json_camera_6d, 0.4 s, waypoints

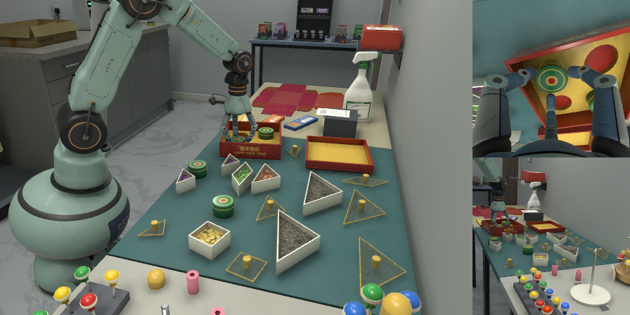R 4 -71 1237, 0 90 44, 78 -27 56, 58, tips 0 -36 147, 33 19 146, -32 18 146. Base. Camera 537, 0 -90 -44
{"arm": {"position": [0.004, -0.071, 1.237], "rotation": [-0.621, -0.349, 0.702, 0.784, -0.272, 0.558], "gripper": 0.058, "thumb": [0.000, -0.036, 0.147], "index": [0.033, 0.019, 0.146], "middle": [-0.032, 0.018, 0.146]}, "base": [0.000, 0.000, 0.000]}

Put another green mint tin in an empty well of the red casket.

{"arm": {"position": [0.004, -0.077, 1.235], "rotation": [-0.621, -0.349, 0.702, 0.784, -0.271, 0.559], "gripper": 0.069, "thumb": [0.000, -0.044, 0.147], "index": [0.038, 0.022, 0.146], "middle": [-0.037, 0.021, 0.146]}, "base": [0.000, 0.000, 0.000]}
